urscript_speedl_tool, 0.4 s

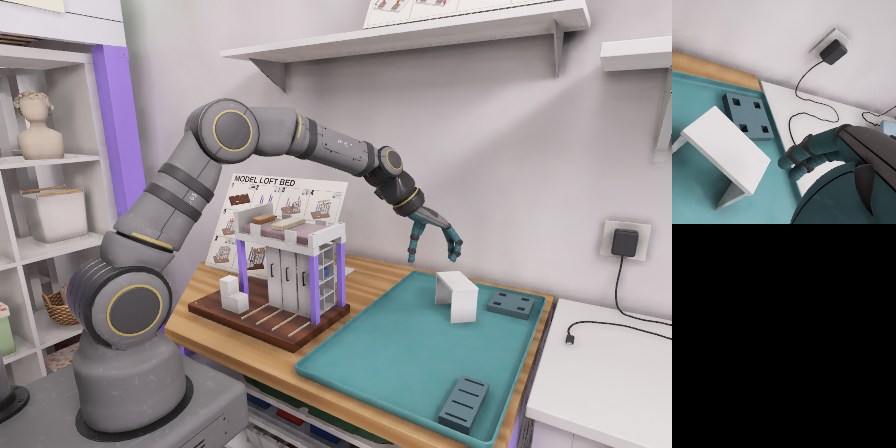R 193 282 792, 1 100 -1, 100 -1 5, 71, tips 12 -3 105, 20 81 105, 6 81 105. Base. Camera 438, 0 26 97, 100 2 0

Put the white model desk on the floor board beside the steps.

speedl(in_tool([0.075, 0.126, 0.075, 0.03, 0.01, -0.11]), a=5)
rq_move(30)
set_thumb([0.000, 0.000, 0.000])
set_index([0.000, 0.000, 0.000])
set_middle([0.000, 0.000, 0.000])
set_base([0.000, 0.000, 0.000])
